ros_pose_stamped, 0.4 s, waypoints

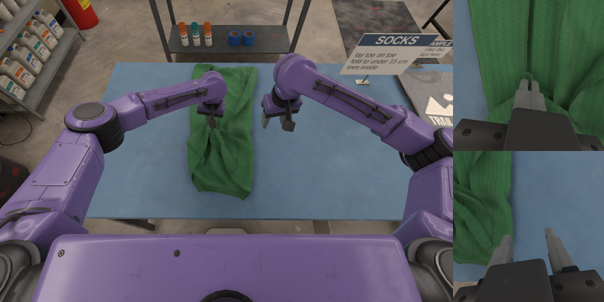R 485 -150 1011, 10 0 -100, 19 -98 2, 50. L 588 67 875, 10 12 -99, -12 -98 -13, 4. Base. Head 0 63. Camera 113 0 1534, 45 0 -89, 0 -100 0
right_pose: {position: {x: 0.4852, y: -0.1500, z: 1.0114}, orientation: {x: 0.994, y: 0.096, z: 0.050, w: 0.004}}
right_gripper: {position: 0.0504}
left_pose: {position: {x: 0.5879, y: 0.0667, z: 0.8748}, orientation: {x: -0.995, y: 0.061, z: -0.045, w: 0.064}}
left_gripper: {position: 0.0036}
base: {forward: 0.0000, left: 0.0000, turn_left: 0.000}
head: {pan: 0.000, tilt: 1.100}

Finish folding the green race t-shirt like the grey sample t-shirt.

right_pose: {position: {x: 0.4852, y: -0.1499, z: 1.0114}, orientation: {x: 0.994, y: 0.096, z: 0.050, w: 0.004}}
left_pose: {position: {x: 0.5790, y: 0.0793, z: 0.8975}, orientation: {x: -0.995, y: 0.062, z: -0.044, w: 0.063}}
left_gripper: {position: 0.0000}
